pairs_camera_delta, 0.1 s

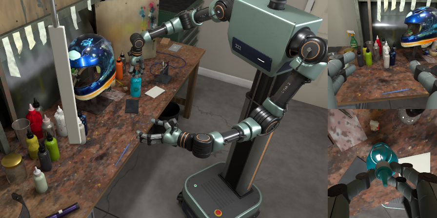R -169 -211 1764, -8 74 66, 72 -42 56, 15, tips 0 -17 145, 12 19 147, -12 11 146. L -66 76 1125, -87 -24 42, 49 -47 74, 90, tips 0 54 146, 12 -52 147, -12 -53 146. Camera 1845, 7 -78 -62

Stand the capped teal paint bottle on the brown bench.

R: position x=+0 y=+1 z=+1 rotation rx=-0.1 ry=+0.1 rz=-0.1 grip=+4 thumb thumb_x=+0 thumb_y=-2 thumb_z=+0 index index_x=+0 index_y=+3 index_z=+0 middle middle_x=+0 middle_y=+3 middle_z=+0 | L: position x=+0 y=+0 z=+0 grip=+1 thumb thumb_x=+0 thumb_y=+0 thumb_z=+0 index index_x=+0 index_y=+0 index_z=+0 middle middle_x=+0 middle_y=+0 middle_z=+0
